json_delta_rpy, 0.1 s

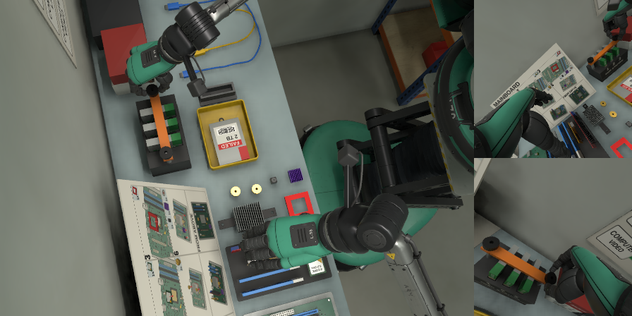R 686 -153 141, 0 0 -100, 100 6 0, 12, tips 14 28 125, 16 65 126, 6 45 63, -10 42 56, -22 41 51. L 483 186 246, 0 0 -100, -100 0 0, 96, tips 15 12 123, 21 -106 124, 4 -106 125, -12 -107 122, -28 -104 102. Base. Camera 612 240 1026, -9 -25 -96, -99 14 6

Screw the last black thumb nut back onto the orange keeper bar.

{"right": {"position": {"x": -0.2, "y": 0.0, "z": 1.7}, "grip": 0.15, "thumb": {"thumb_x": -0.1, "thumb_y": -1.4, "thumb_z": 0.1}, "index": {"index_x": 0.0, "index_y": 1.8, "index_z": 0.4}}}
